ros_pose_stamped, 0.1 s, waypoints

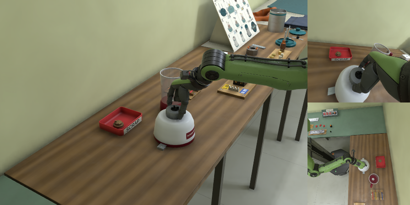R 447 -342 100, 18 15 -97, 64 -77 0, 33, tips 12 15 124, 17 81 126, 6 45 63, -11 43 56. Base. Camera 220 592 656, 27 -83 -48, -95 -30 0
pose: {position: {x: 0.4473, y: -0.3425, z: 0.1004}, orientation: {x: -0.933, y: -0.339, z: -0.113, w: 0.041}}
gripper: {position: 0.0331}
thumb: {thumb_x: 0.0123, thumb_y: 0.0149, thumb_z: 0.1240}
index: {index_x: 0.0166, index_y: 0.0810, index_z: 0.1255}
middle: {middle_x: 0.0061, middle_y: 0.0450, middle_z: 0.0629}
ring: {ring_x: -0.0105, ring_y: 0.0435, ring_z: 0.0559}
base: {forward: 0.0000, left: 0.0000, turn_left: 0.000}

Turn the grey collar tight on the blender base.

pose: {position: {x: 0.4468, y: -0.3437, z: 0.1041}, orientation: {x: -0.935, y: -0.334, z: -0.112, w: 0.040}}
gripper: {position: 0.0348}
thumb: {thumb_x: 0.0123, thumb_y: 0.0129, thumb_z: 0.1240}
index: {index_x: 0.0166, index_y: 0.0830, index_z: 0.1256}
middle: {middle_x: 0.0061, middle_y: 0.0450, middle_z: 0.0628}
ring: {ring_x: -0.0105, ring_y: 0.0436, ring_z: 0.0559}
base: {forward: 0.0001, left: 0.0000, turn_left: 0.000}
